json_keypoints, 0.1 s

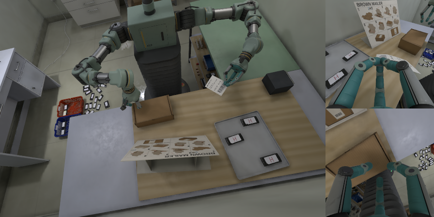R 499 -166 1026, 1 -9 -100, -83 -56 4, 40, tips 0 -28 147, 24 14 146, -24 14 146. L 481 357 1043, 64 -68 -37, -49 -72 49, 0, tips 0 8 146, 6 -2 147, -7 -4 147. Base. Camera 924 43 1785, -43 -7 -90, 12 98 -13
{"right": {"points": [497.3, -155.2, 1145.6, 523.2, -149.1, 1024.8, 473.8, -182.5, 1027.3], "thumb": [0.0, -27.8, 146.5], "index": [23.7, 14.1, 146.4], "middle": [-24.3, 14.2, 146.1]}, "left": {"points": [404.9, 437.9, 1087.5, 476.5, 349.4, 1048.4, 486.2, 363.8, 1038.5], "thumb": [0.0, 7.5, 146.2], "index": [5.5, -2.1, 147.0], "middle": [-7.0, -3.7, 146.7]}, "base": [0.0, 0.0, 0.000]}

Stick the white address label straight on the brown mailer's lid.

{"right": {"points": [497.3, -155.0, 1145.6, 523.4, -148.7, 1024.9, 473.7, -182.4, 1027.3], "thumb": [0.0, -27.9, 146.5], "index": [24.3, 14.0, 146.2], "middle": [-24.6, 14.4, 146.2]}, "left": {"points": [441.7, 367.4, 1087.7, 496.1, 268.4, 1045.8, 507.6, 281.1, 1035.5], "thumb": [0.0, -1.7, 141.1], "index": [-8.9, 5.3, 137.7], "middle": [6.5, 3.6, 138.3]}}
